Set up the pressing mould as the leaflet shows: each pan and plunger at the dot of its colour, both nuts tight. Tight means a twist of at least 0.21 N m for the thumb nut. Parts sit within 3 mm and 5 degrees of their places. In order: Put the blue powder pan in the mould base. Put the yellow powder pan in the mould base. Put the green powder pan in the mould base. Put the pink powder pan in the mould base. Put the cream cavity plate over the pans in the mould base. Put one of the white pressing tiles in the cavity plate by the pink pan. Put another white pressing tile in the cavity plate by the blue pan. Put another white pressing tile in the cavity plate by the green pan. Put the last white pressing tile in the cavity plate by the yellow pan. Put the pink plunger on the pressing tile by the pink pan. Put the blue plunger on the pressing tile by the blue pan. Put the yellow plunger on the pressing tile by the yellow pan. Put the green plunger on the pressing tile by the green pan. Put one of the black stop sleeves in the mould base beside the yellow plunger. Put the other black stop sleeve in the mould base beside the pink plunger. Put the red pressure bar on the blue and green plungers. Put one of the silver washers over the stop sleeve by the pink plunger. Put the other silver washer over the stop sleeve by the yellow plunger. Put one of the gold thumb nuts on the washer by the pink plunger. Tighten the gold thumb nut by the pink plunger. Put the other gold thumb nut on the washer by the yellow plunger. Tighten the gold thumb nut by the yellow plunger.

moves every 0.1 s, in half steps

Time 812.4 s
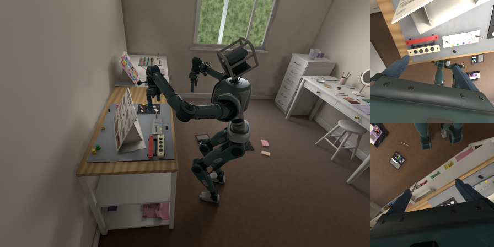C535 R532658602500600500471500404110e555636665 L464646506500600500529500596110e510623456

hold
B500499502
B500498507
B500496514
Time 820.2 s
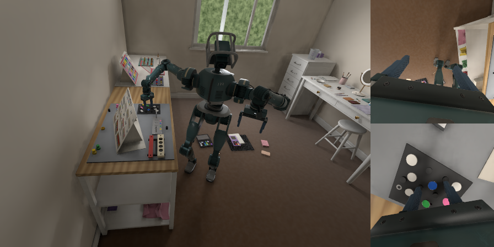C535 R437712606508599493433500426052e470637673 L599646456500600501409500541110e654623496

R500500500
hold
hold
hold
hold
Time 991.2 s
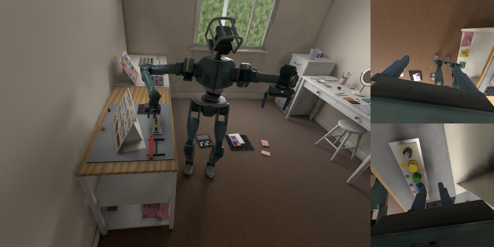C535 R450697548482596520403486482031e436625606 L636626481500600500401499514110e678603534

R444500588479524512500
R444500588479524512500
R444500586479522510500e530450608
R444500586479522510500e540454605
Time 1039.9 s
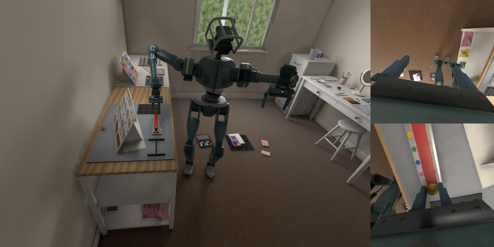C535 R458701573503598482400501490029e447601641 L636626481500600500401500514110e678603534

hold
R500500500
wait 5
R500500500500500500515
R500500500500500500509
hold
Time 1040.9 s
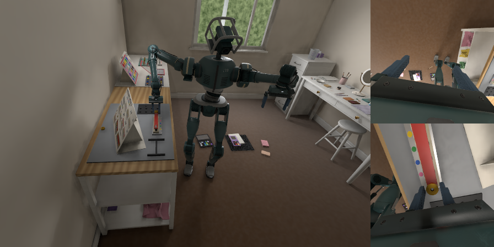C535 R458701573502598482400501490038e447601641 L636626481500600500401500514110e678603534

hold
R500500500502500500500
R500500500506500501500
R500500500512500501500
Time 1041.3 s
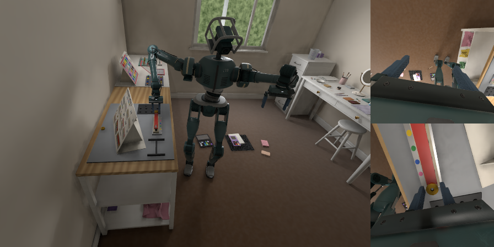C535 R458701573502599486401501490038e446601640 L636626481500600500401500514110e678603534

R500500500518500502500
R498500500520500502500
R500500500516500502500
R500500502510510501462
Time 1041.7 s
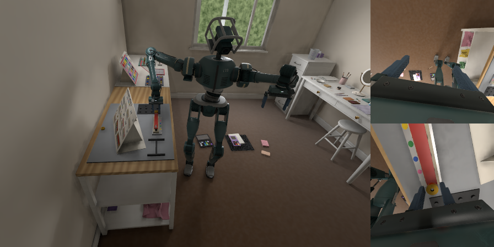C535 R458701573501600498400501490038e443604635 L636626481500600500401500514110e678603534

R500502502506546499500
R500502500502580500500
R500500498500596500500
R500500498500600500500
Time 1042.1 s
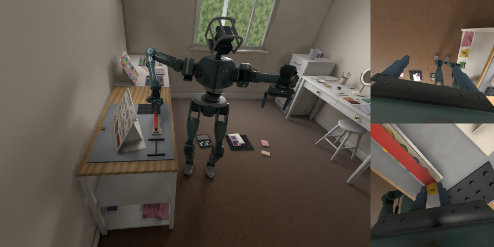C535 R458702573501600500413501550027e443605635 L636626481500600500401500514110e678603534

R500500498500598500500e500510504
R500500498500596500500
R500500498500598502500
R500500498500600502500
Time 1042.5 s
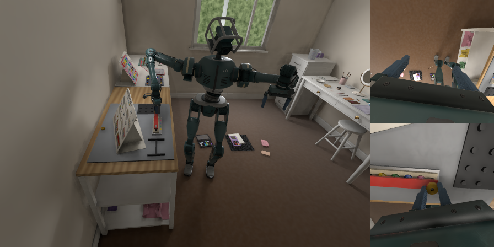C535 R458702573501600500470500595027e443606635 L636626481500600500401500514110e678603534

R500502498500600500500
R500502498500598500500e500510504
R500502498500598500500
R500502498500598500500
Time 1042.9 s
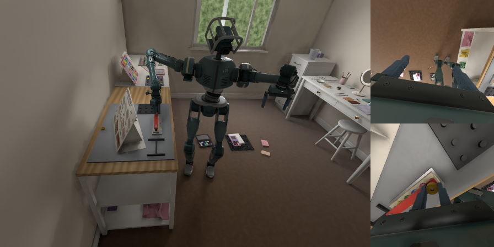C535 R458702574501600500544500590027e443607636 L636626481500600500401500514110e678603534

R500502498500600500500
R500502498502588500500
R500502498502552500500
R500502496500516500500
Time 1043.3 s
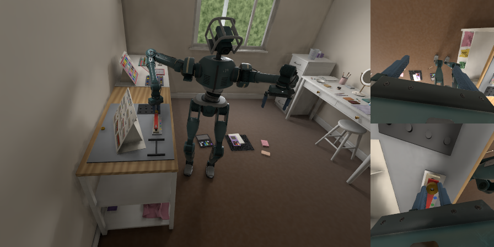C535 R458702574501600500582499557027e443608636 L636626481500600500401500514110e678603534

hold
hold
R500500500500500500500
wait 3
R500500498500452500515
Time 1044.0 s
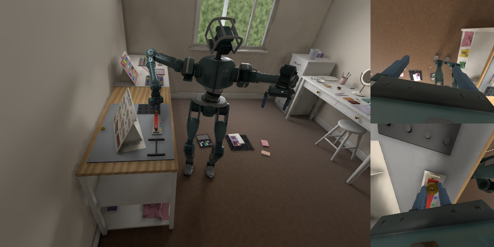C535 R458702574501600500580499560028e443608636 L636626481500600500401500514110e678603534

R500500496500408500511
R500502498500394500500
R500500500500394500500
R500500500500394500500e500500500
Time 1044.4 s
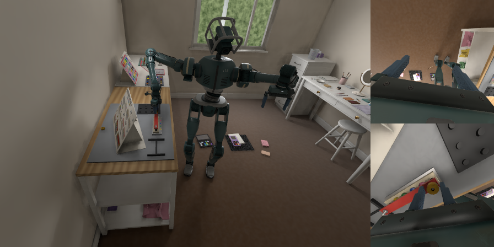C535 R458702573501600500512500599038e443606635 L636626481500600500401500514110e678603534

R500500500500394500500
R500500500500396500500
R500500500500394500500
R500500500500394498500
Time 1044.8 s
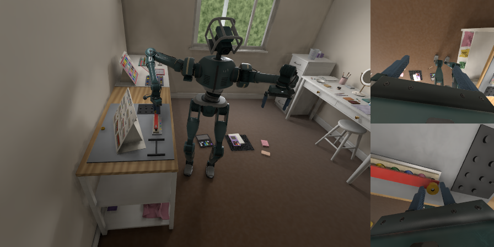C535 R458702573501600500437500577038e443606634 L636626481500600500401500514110e678603534

R500500500500394498500e500498500
R500500502500394500500
R500500500500394500500
R500500500500394500500
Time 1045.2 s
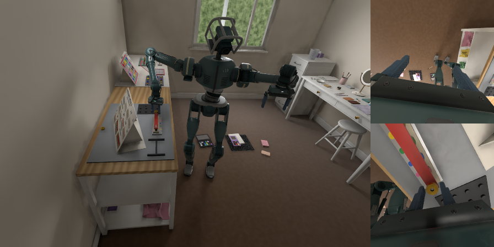C535 R458702573501600500401501517038e443605634 L636626481500600500401500514110e678603534

R500500500500394500500e500498500
R500500500500394498500
R500500500500394498500
R500500500500394500500
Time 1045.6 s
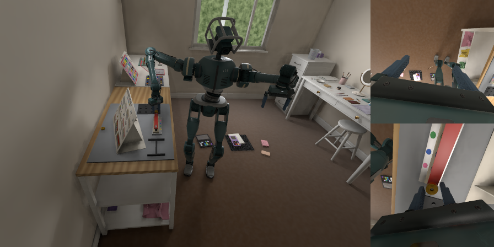C535 R458702573501600500427501432038e443604633 L636626481500600500401500514110e678603534

R500500500500394500500
R500500500500396500500e500500500
R500500500500396500500
R500500500500394498500
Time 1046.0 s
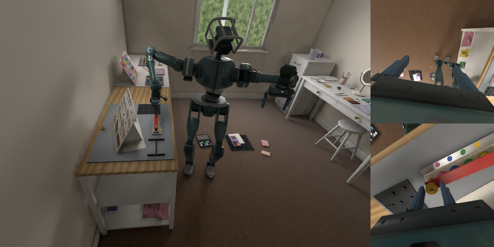C535 R458702573500600500498500400038e443603633 L636626481500600500401500514110e678603534

R500500500500394498500
R500500498500392500500
R500500500500392500500e500500500
R500500500500396500500
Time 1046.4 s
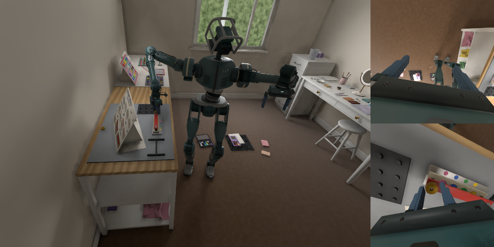C535 R458702573501600500564500423038e443602632 L636626481500600500401500514110e678603534

R500500500500396500500
R500500500500394500500
R500500500500408500462
R500500500500484500500
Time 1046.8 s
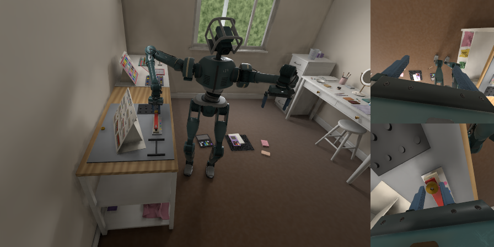C535 R458702573501600500599499490032e443600631 L636626481500600500401500514110e678603534

R500500500500564500500e499508508
R500500500500600500500
R500500500500606500500
R500500500500606500500
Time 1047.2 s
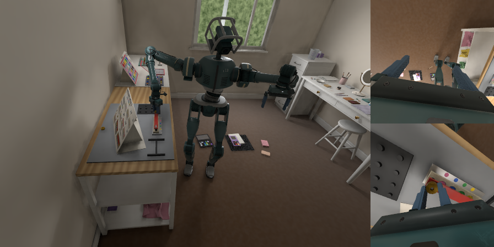C535 R458702573501600500567500426027e443602632 L636626481500600500401500514110e678603534

R502500500500606500500
R502500500500606500500
R502500500500604500500
R502500498500606500500e500512504
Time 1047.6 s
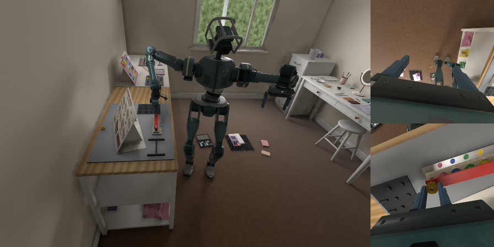C535 R458702573501600500492500400027e443602632 L636626481500600500401500514110e678603534

R502500498500608500500
R502500498500606500500
R502500496500600500500
R502500496500574500500
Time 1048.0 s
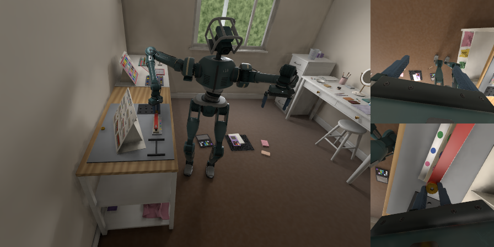C535 R458702574501600500425501434027e443603633 L636626481500600500401500514110e678603534

R502500496500550500500
R502500496500538500500
R502500496500534500500
R501500494500534500500
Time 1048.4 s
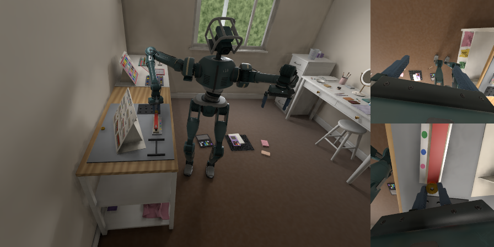C535 R458702574501600500409501459027e443603633 L636626481500600500401500514110e678603534

R501500494500540500500e498510502
R499500494500564500500
R499500494500586500500
R499500494500572500500
